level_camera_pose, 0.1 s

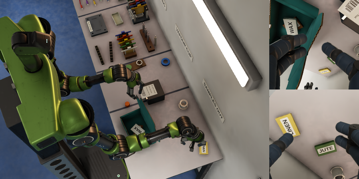R 228 1702 556, -5 100 2, -97 -5 25, 65, tips 0 -41 145, 12 40 147, -12 40 147. L -67 1636 832, 13 95 -28, 72 10 69, 22, tips 0 21 145, 12 -19 146, -12 -19 147. Base. Camera 2707, -4 88 47, 100 5 0
R557925389495600502403495525065t500500500i500500500m500500500 L483909458513595472572510569022t500500500i500500500m500500500 B500500500

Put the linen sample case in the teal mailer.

R572937391499600501401499511064
